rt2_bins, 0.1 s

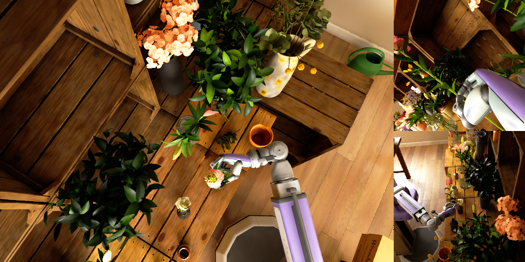R 524 -179 333, 8 100 -4, 100 -8 4, 0, tips 18 41 103, 20 53 103, 7 33 70, -8 29 64, -17 31 56. Camera 531 -53 1344, 13 -23 -97, -86 -51 1

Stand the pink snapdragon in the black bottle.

0 128 128 124 128 127 128 255 128 128 128 128 128 128 128 128 128 128 128 128 128 128 128
